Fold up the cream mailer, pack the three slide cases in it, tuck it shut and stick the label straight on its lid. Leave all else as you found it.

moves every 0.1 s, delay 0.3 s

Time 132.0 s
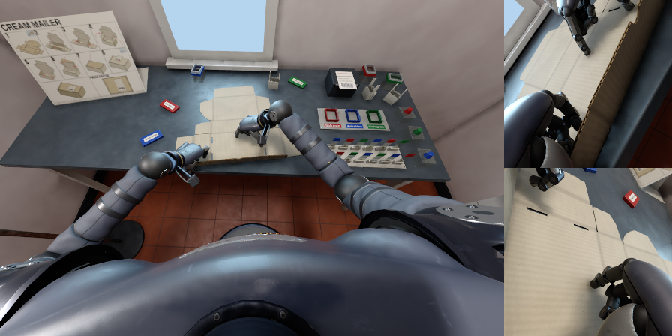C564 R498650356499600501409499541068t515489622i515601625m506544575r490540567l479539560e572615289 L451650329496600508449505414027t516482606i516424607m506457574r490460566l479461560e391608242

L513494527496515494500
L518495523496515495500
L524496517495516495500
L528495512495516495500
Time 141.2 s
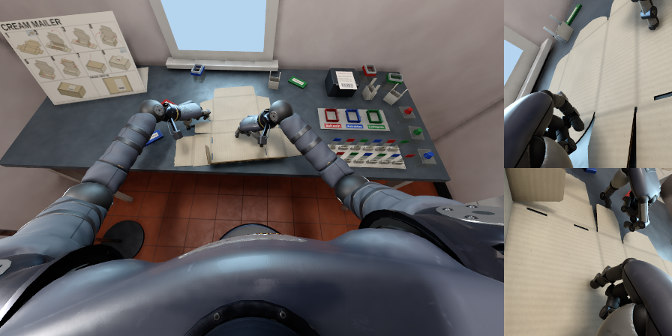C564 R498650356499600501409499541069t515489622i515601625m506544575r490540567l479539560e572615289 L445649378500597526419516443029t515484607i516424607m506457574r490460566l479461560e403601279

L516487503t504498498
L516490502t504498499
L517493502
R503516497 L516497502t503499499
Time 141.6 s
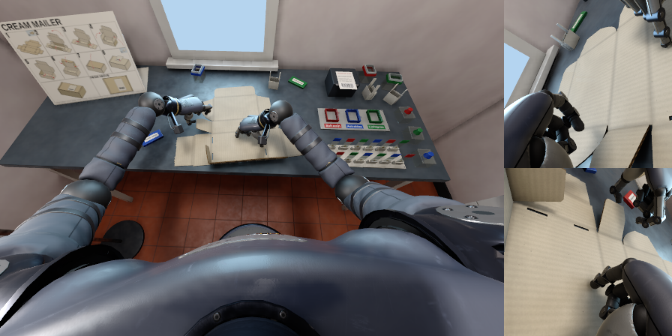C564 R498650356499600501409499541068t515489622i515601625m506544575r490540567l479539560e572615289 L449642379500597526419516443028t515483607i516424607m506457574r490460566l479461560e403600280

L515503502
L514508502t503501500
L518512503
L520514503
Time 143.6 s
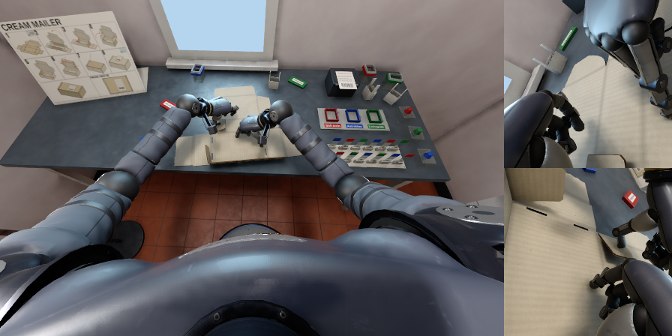C564 R498650356499600501409499541068t516489622i516600625m506544575r490540567l479539560e572615289 L475649381501597526420516443036t516491608i516424607m506457574r490460566l479461560e418604287

Ri501493501 L500480501500498499500t500496497
Ri501495501 L497461500500496499500
Ri501496501 L487456494500495499500t500499499
Ri501496501 L475464486499495498500t500501500
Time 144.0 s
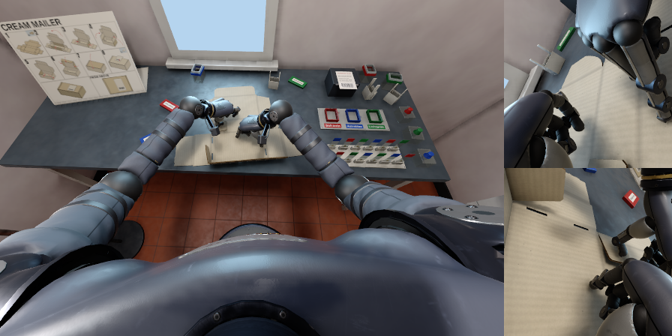C564 R498650356499600501409499541068t516489622i516600626m506544575r490540567l479539560e572615289 L476646381501597526420516442028t516483607i516424607m506457574r490460566l479461560e418603287

L465478479499496498500
R502516497 L459489474499496498500
L457496472499496499500
Ri500496501 L456497472499496499500
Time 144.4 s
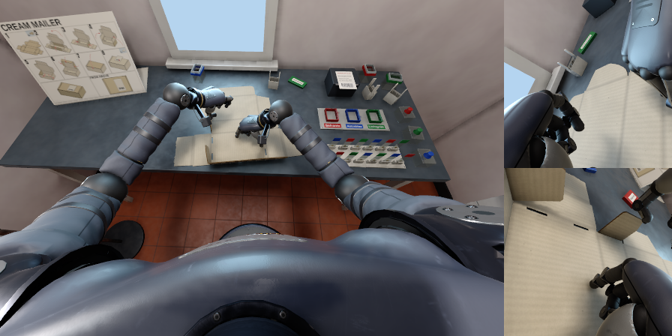C564 R498650356499600501409499541068t516489622i516600625m506544575r490540567l479539560e572615289 L469631376501597526424518437027t516482606i516424607m506457574r490460566l479461560e410602285

L457499473499496498500
L456501474499496498500
L456508476499496499500
Ri501495501 L458517478499496499500
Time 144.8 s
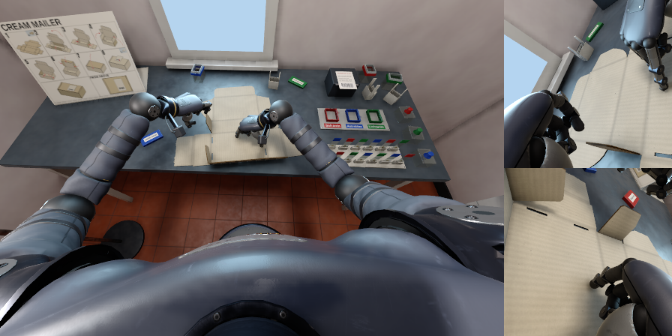C564 R498650356499600501409499541068t516489622i515601625m506544575r490540567l479539560e572615289 L448628362501597526429519432027t516482606i516424607m506457574r490460566l479461560e392600267

L462529482499496498500
L468537487499496498500
L479543494499496499500
Ri501494502 L490542498499497499500
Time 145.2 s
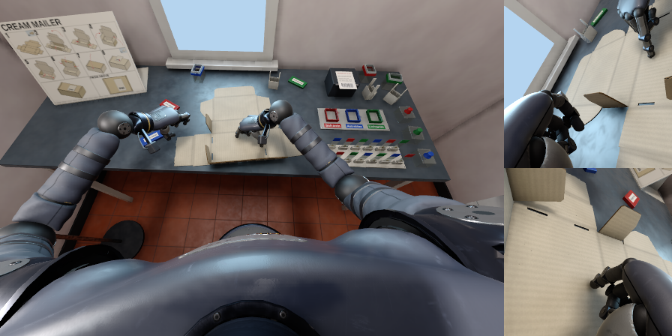C564 R498650356499600501409499541068t515489622i515601625m506544575r490540567l479539560e572615289 L430634352502597526434521428027t516482606i516424607m506457574r490460566l479461560e381595252

Ri501493502 L497528500
L499511501500499500500
hold
hold
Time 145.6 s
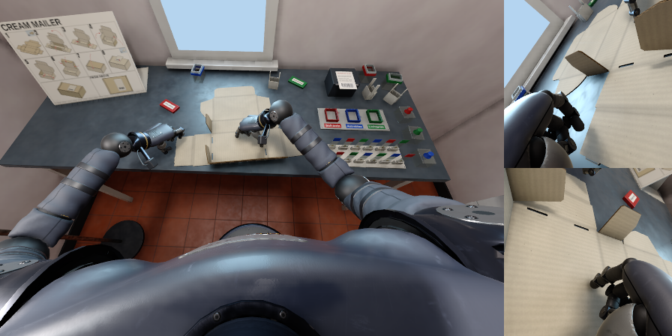C564 R498650356499600501409499541068t516489622i515601625m506544575r490540567l479539560e572615289 L424649350503597525437521425027t516482606i516424607m506457574r490460566l479461560e382597247

hold
L500501502
L500501503
hold
hold
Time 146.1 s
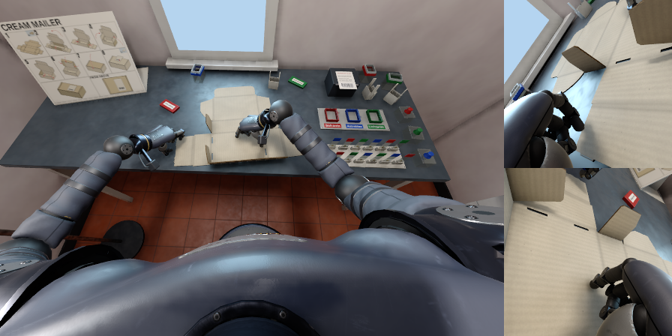C564 R498650356499600501409499541068t516489622i515600625m506544575r490540567l479539560e572615289 L424650350503597525438521425027t516482606i516424607m506457574r490460566l479461560e382598247

L500501502
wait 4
Ri500494501
hold
hold
hold
Ri501493502
hold
Ri501492502
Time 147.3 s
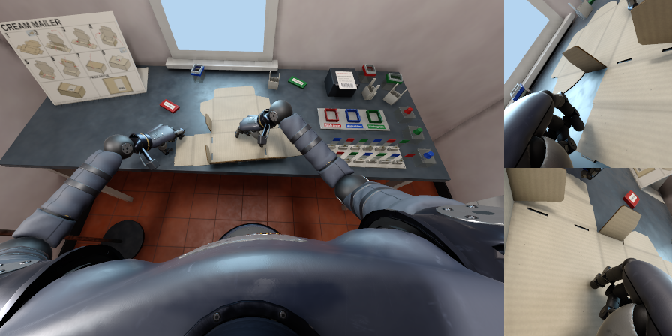C564 R498650356499600501409499541068t515489622i515600625m506544575r490540567l479539560e572615289 L424650350503597525438521425027t516482606i516424607m506457574r490460566l479461560e383598247

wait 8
Ri501492502
hold
hold
hold
hold
hold
hold
Ri501493501
hold
hold
hold
Ri501492502
Ri501491502
hold
hold
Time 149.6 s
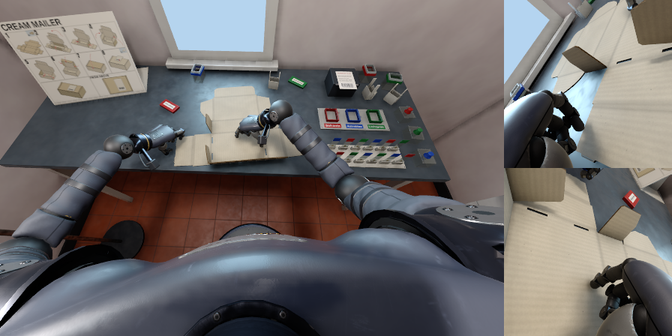C564 R498650356499600501409499541068t515489622i515600625m506544575r490540567l479539560e572615289 L424650350503597525438521425027t516482606i516424607m506457574r490460566l479461560e383598247

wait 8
L501504502
L502507503
L502510503
L501511502
L502508502
L503504502
L505503502
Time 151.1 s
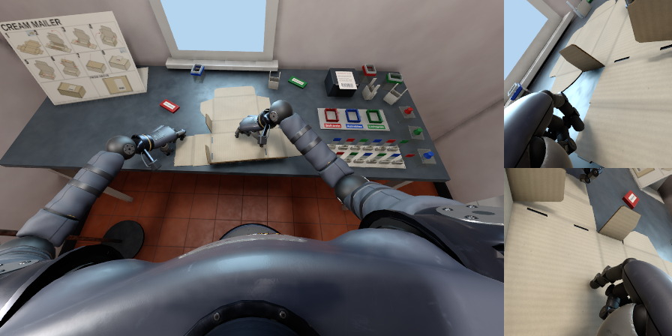C564 R498650356499600501409499541068t515489622i515600625m506544575r490540567l479539560e572615289 L425652351503597525438521425027t516482606i516424607m506457574r490460566l479461560e384599247

L506503502
L505502502t501500500
L504501501t502500500
L503498502
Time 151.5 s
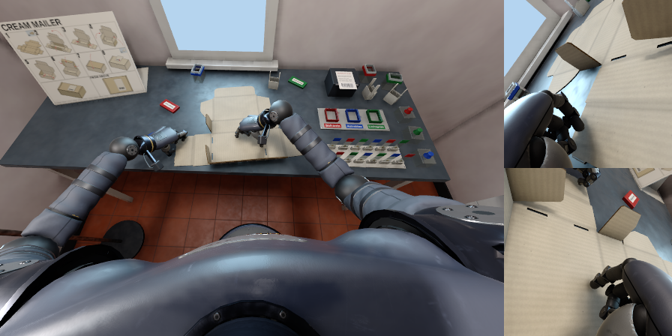C564 R498650356499600501409499541068t515489622i515600625m506544575r490540567l479539560e572615289 L426653351502597525438521425028t515483606i516424607m506457574r490460566l479461560e385600248

L503495502t504499500
L504491502
L505488502
R503516497 L507486502t505498499
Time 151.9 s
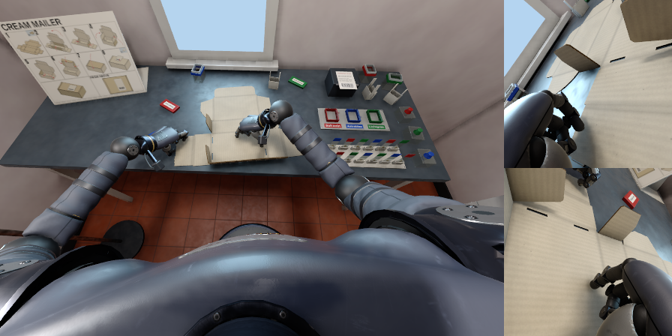C564 R498650356499600501409498541069t515488622i515600625m506544575r490540567l479539560e572615289 L427653351502597525438521425028t514483607i516424607m506457574r490460566l479461560e385600248

L509485502
L512485502
L514485503t506498498
Ri502491502 L516487503
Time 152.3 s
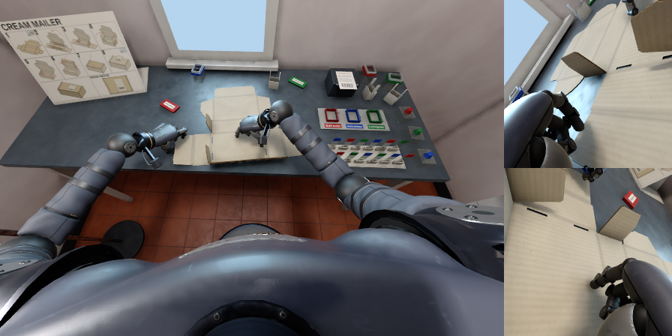C564 R498650356499600502409498541069t515488622i515600625m506544575r490540567l479539560e572615289 L427648351502597525438521425029t514484607i516424607m506457574r490460566l479461560e384599248

L514491503t506498499
L501501501
L486511500
L480521499
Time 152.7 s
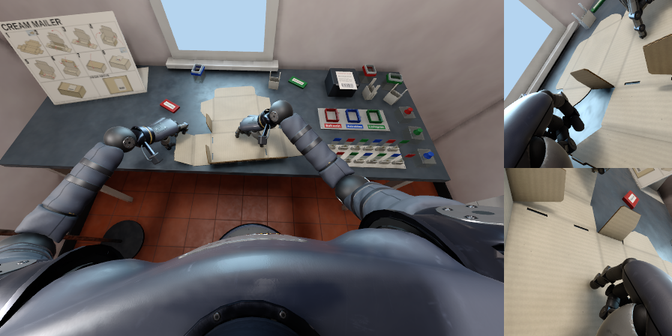C564 R498650356499600502409498541068t515488622i515600625m506544575r490540567l479539560e572615289 L432641351502597525437521425027t515482606i516424607m506457574r490460566l479461560e384599250

Ri501491502 L481526500500500500500t499501500
L489526500t497501501
L496521501t496501501
L500513502
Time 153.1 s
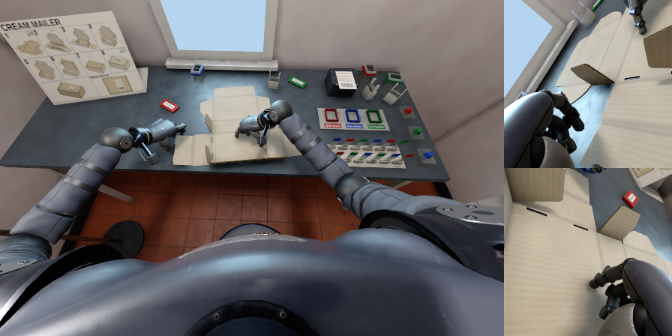C564 R498650356499600501409499541068t516489622i516600625m506544575r490540567l479539560e572615289 L427644351503597525438521425026t520481606i516424607m506457574r490460566l479461560e382597248

Lt499501500
hold
hold
hold
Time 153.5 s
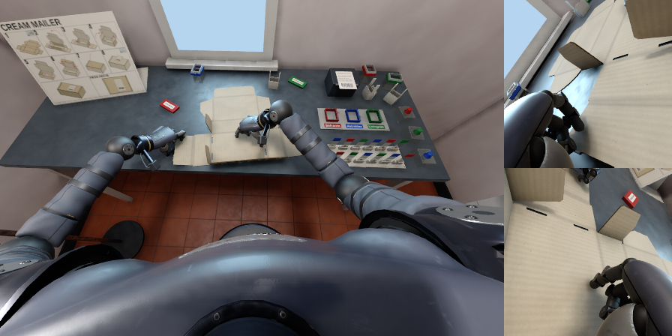C564 R498650356499600501409499541068t516489622i516600625m506544575r490540567l479539560e572615289 L424653351503597525438521425027t516482607i516424607m506457574r490460566l479461560e383599247

hold
L501503501
Ri500491502 L503505502
L507504502
L510503502
Ri501491502 L512502502
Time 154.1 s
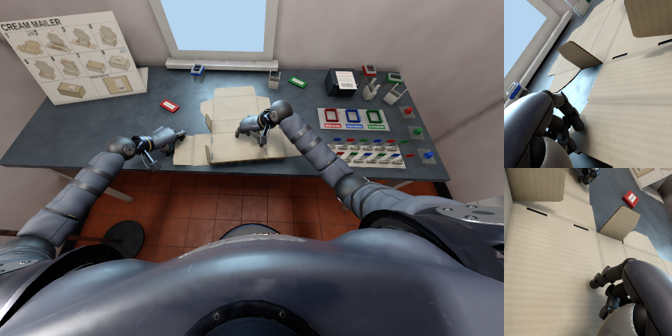C564 R498650356499600501409499541068t516489622i516600625m506544575r490540567l479539560e572615289 L424653351503597525438521425028t516483606i516424607m506457574r490460566l479461560e383599247

L513501503
L512495503
L510487503
L510478503
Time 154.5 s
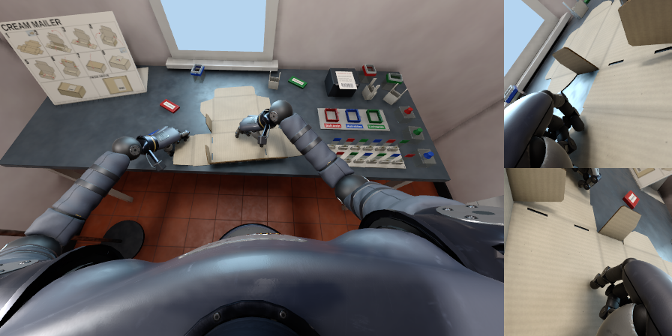C564 R498650356499600501409499541068t515489622i515600625m506544575r490540567l479539560e572615289 L429653351503597525437521425028t516483606i516424607m506457574r490460566l479461560e386601249

L512473503
L517469503
L521467504
L524468504t501499500
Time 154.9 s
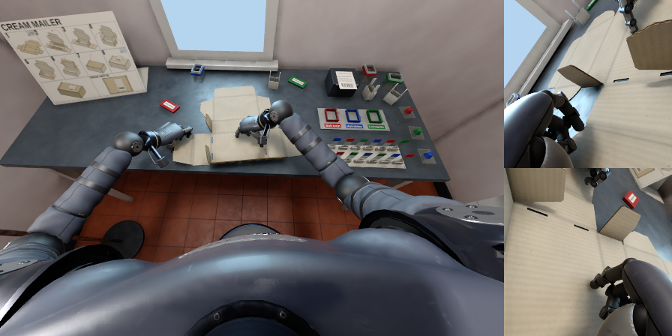C564 R498650356499600501409499541068t515489622i515600625m506544575r490540567l479539560e572615289 L433646351503597525437521425028t516483607i516424607m506457574r490460566l479461560e386601249

L527471504
L532474505
L535478506
L532485505
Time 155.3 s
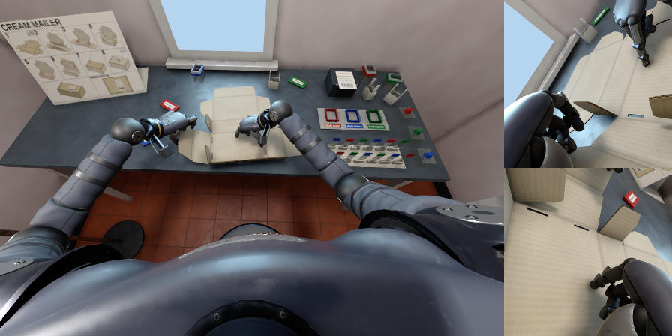C564 R498650356499600501409499541068t515489622i515600625m506544575r490540567l479539560e572615289 L442633352503597525437521425028t516483607i516424607m506457574r490460566l479461560e387601253

L525491504
L514496503t501498499
L502500502t501498498
L484501500
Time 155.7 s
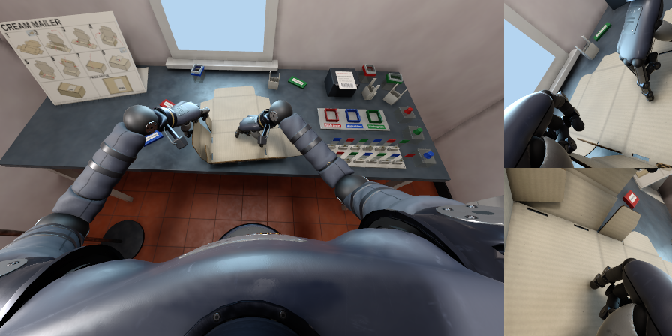C564 R498650356499600501409499541068t515489622i515600625m506544575r490540567l479539560e572615289 L456624353502597525437521425029t515483608i516424607m506456574r490460566l479461560e394604263

L468499499e483491486
L460496498
L462493498
L477495500t500501500
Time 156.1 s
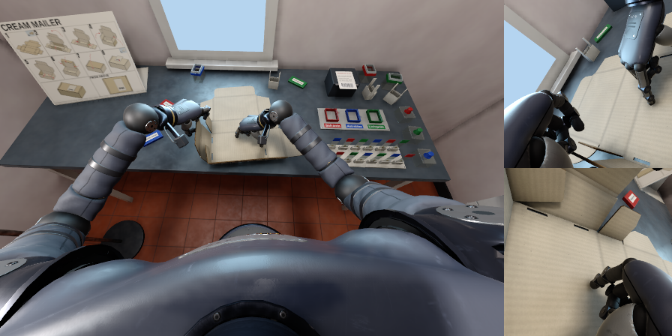C564 R498650356499600501409499541068t515489622i515600625m506544575r490540567l479539560e572615289 L453623353502597525437521425026t516481606i516424607m506457574r490460566l479461560e393604262

L492499502
hold
L500501502
Lt500501500
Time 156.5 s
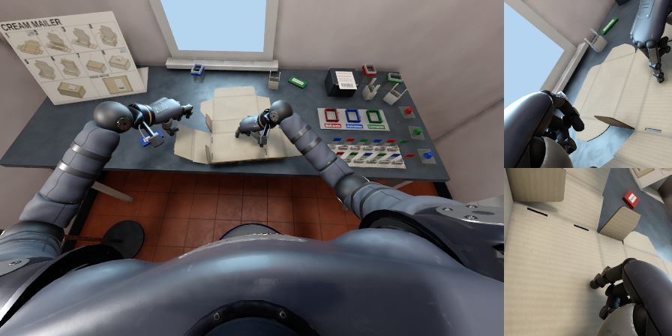C564 R498650356499600501409499541068t515489622i515600625m506544575r490540567l479539560e572615289 L441620352503597525437521425027t516482606i516424607m506457574r490460566l479461560e385598257

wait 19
Ri501491502
hold
hold
Ri502491502
hold
hold
hold
Ri501491502
hold
hold
hold
hold
Lt500502504i499497506
Lt502509512i498488514
Lt499519517i498478516
Lt497525512i500476509
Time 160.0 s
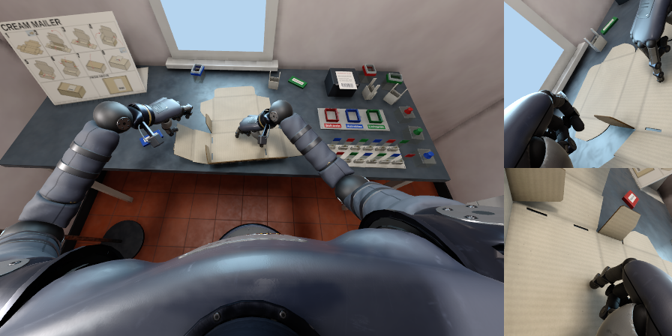C564 R498650356499600501409499541068t516489622i516600625m506544575r490540567l479539560e572615289 L441620352503597525437521425028t516482606i516423608m506457574r490460566l479461560e385598256

Lt499519505i501485502
Lt500511500i501494499
Lt500505499
hold
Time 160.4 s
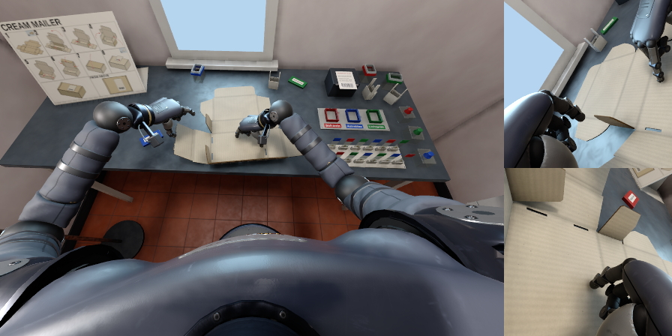C564 R498650356499600501409499541068t516489622i516600625m506544575r490540567l479539560e572615289 L441620352503597525437521425063t515505624i514397624m506457574r490460566l479461560e385598256

hold
R503502497499503499500t501510504i500489503 L521498499497502501500
R503487497500505499500t500517501i499486498 L541496496494505501500
R502473499501506500500t499517495i499488496 L551493495492506501500
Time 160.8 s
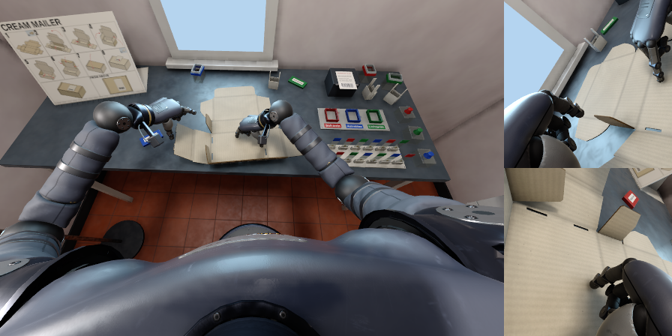C564 R498650356499600501409499541068t516489622i516600625m506544575r490540567l479539560e572615289 L441620352503597525437521425072t515512623i515394623m506457574r490460566l479461560e385598256

R501465499501507500500t499509495 L551493494492505502500
R503465497501507499500t499506491i501493484 L551496493493506502500
R506466495502507499500t500510486i501490485 L548503494492506501500
R513471492502507500500t501513495i501493500m500500498r500500498l500500499 L538519497492506501500
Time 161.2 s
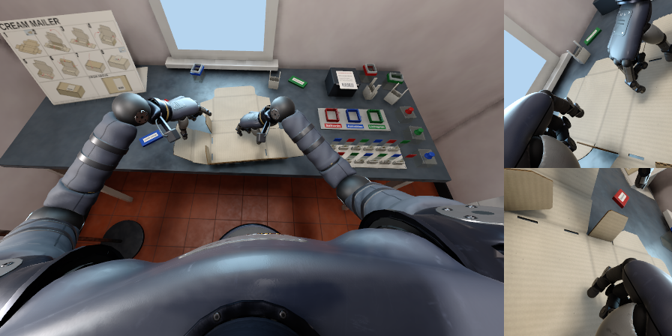C564 R499641354500600502412499548043t516507621i515586622m506544575r490540567l479539560e573615288 L460618349502599515432512428072t515512623i515394623m506457574r490460566l479461560e394601268

R520477488501507500500t499500497i499502500m500500499r500500499l501500500 L526534500492506502500
R525483485501507500500t499499499i500500498 L514545500494505501500
R527488483501507499500t500507496i502491491m500500499r500501498l500501499 L506549501497503500500
R527494481501507499500t500499497i500501496m500500501r500500501l500501500 L502549500
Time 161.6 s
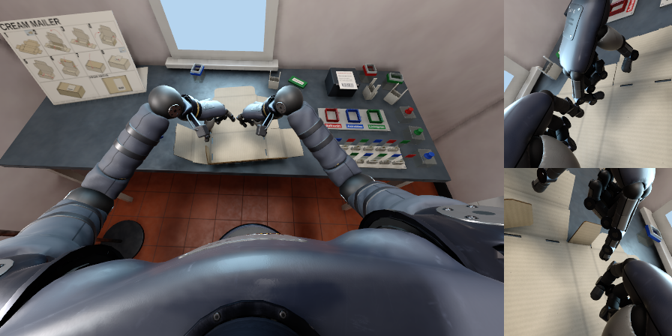C564 R503629352500600504417498556028t516518612i516578615m506544574r490540566l479539559e575614288 L475623347501600505426504433072t515512623i515394623m506457574r490460566l479461560e403603276

R527498480501507500500t501501496i500501498r500500501l500500501 L500542500
R525505478501507500500e520505469 L500525499
R522511477501506500500e518505465 L500509500
R519517476502506499500 L500501500
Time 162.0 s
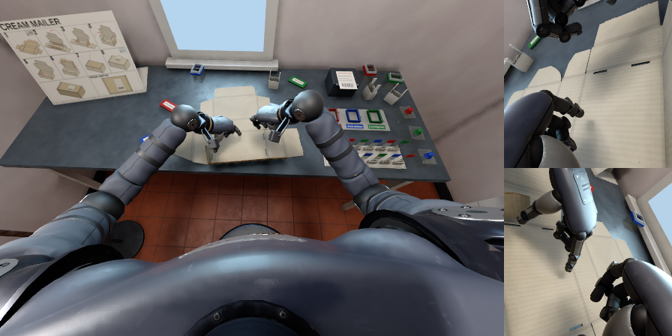C564 R516625343501600507425497566028t516517609i516576608m506544574r490540566l479540559e586615279 L478645347500600500424500436072t515512623i515394623m506457574r490460566l479461560e408608273

R517521477502506499500
R515523477501506500500
R513521479501506500500
R508513487501504499500
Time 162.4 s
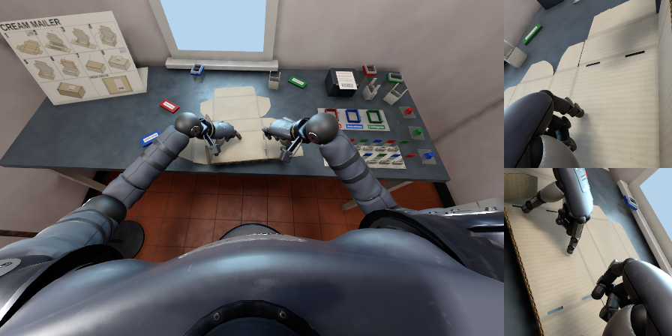C564 R523630335502600509430495572027t516518607i516576608m506544574r490540566l479539560e592617268 L478648347500600500424500436072t515512623i515394623m506457574r490460566l479461560e409609272

hold
R500501500
hold
hold
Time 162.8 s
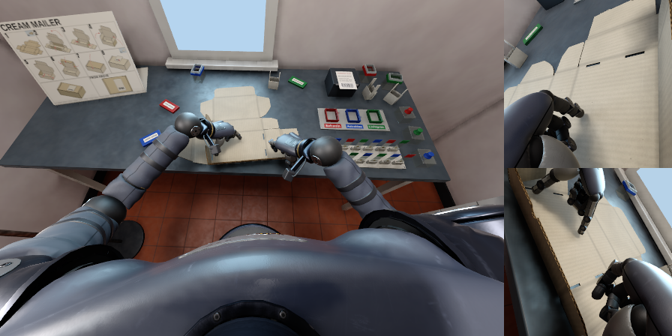C564 R528637328503599510436494576027t516518607i516576608m506544574r490540566l479539560e597617254 L478648347500600500424500435072t515512623i515394623m506457574r490460566l479461560e408609272

hold
L500499499
L500499498
hold
